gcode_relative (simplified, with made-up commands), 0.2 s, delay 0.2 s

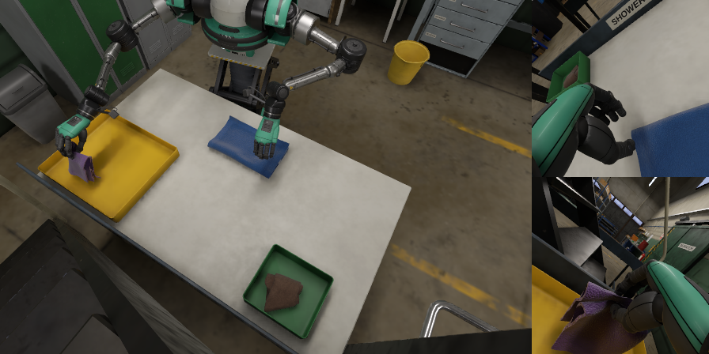R 773 -328 149, 53 -9 -84, 83 -13 54, 6, tips 16 39 123, 21 61 125, 4 61 125, -13 56 122, -27 57 109. L 519 291 139, -1 1 -100, -100 2 1, 37, tips 15 -21 125, 21 -72 125, 4 -73 125, -13 -73 122, -28 -75 109. Base. Camera 1129 505 1044, -48 -16 -86, -33 94 1

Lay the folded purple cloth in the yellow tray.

T1 G91 G1 X-8.2 Y1.0 Z-26.8 A0.3 B1.3 C-0.4 S0.0
T2 G91 G1 X0.0 Y0.0 Z0.0 A0.0 B0.0 C0.0 S36.9
